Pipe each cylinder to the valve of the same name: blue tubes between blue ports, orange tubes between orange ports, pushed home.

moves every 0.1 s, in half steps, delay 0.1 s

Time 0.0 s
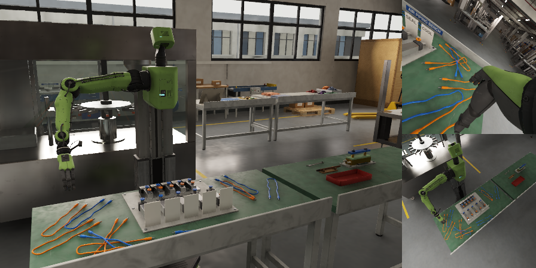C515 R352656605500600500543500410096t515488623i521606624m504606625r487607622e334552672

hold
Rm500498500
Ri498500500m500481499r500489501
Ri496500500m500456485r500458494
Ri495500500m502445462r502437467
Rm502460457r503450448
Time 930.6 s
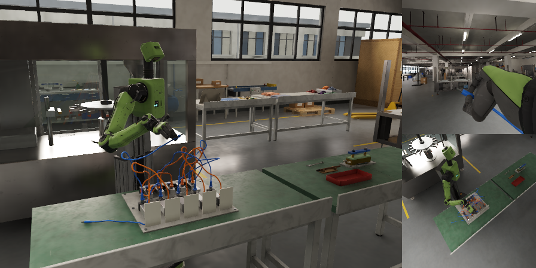C515 R482599598572557461500443418000t519536605i519556607m506545562r490543556e385621661

Rt502515492i504484489m500500499 B456497547
Rt502517490i504483487m500499501 B465498537
R502504496t501513493i503486491 B475499526
Rt501512494i503488492r500500501 B485499515
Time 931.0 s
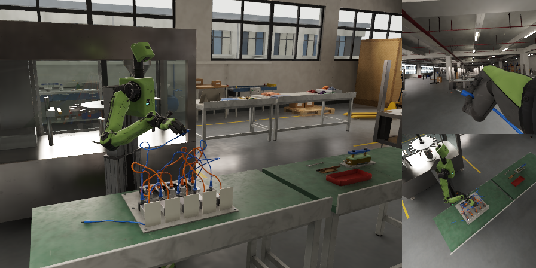C515 R488598620577556471511443419000t519536606i519555607m506545561r490544554e384621667

R500504496m500500501
hold
Rt501514493i503487491
Rt501513494i503488492
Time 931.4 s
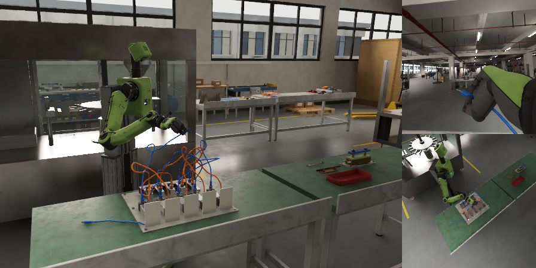C515 R488599621578556472512443419000t519535606i519555608m506545562r490544555e382620667

R501498503500500500500
hold
Rt501513493
hold
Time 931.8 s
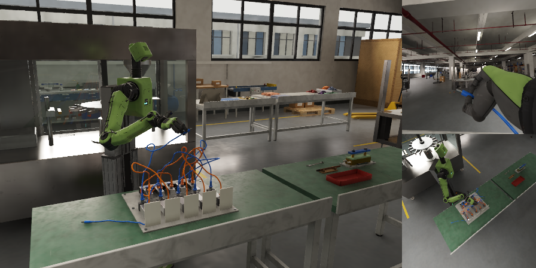C515 R489599622578556472512443419000t518535606i519555608m506545562r490544555e383621667

hold
hold
hold
hold
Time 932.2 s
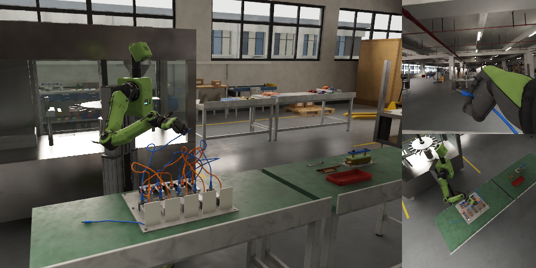C515 R489599621578557472512443419000t518535606i519555608m506545562r490544555e383621667

hold
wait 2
R498502525497494501500
R494506552493486501500
R491510579490478502500
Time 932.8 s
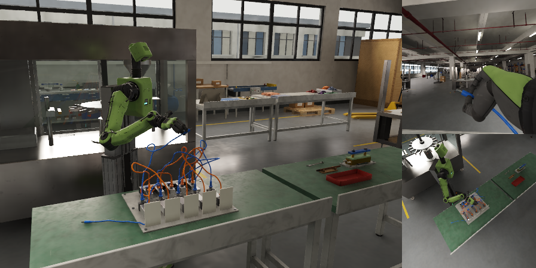C515 R489599625578557474515442420000t518535606i519555608m506545562r490544555e380621668

R487514597488472501500
R485514603486468502500t501514493i503486491
R485514603486466502500t502517490i504484488
R483514602484466502500t502520488i504481486
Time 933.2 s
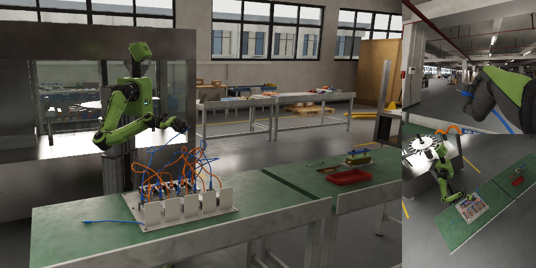C515 R487601643581556484530436429000t518535606i519555608m506545562r490544555e372621670

R482514599483466503500t503522486i505479484
R480516594481468503500t503525483i506477481
R480518590478468501500t503527480i506475478
R478526584475470502500t503527481
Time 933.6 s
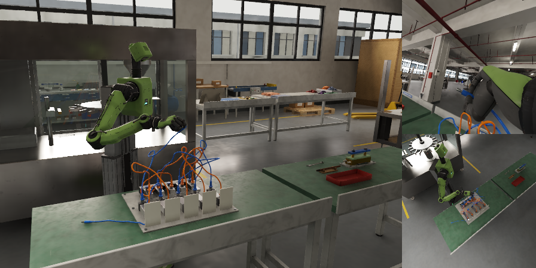C515 R483604665583556496546429447000t519536606i519555607m506545562r490544555e363621673

R473534576472472503500
R471542566471476502500
R468550556471482502500
R470554543470490504500
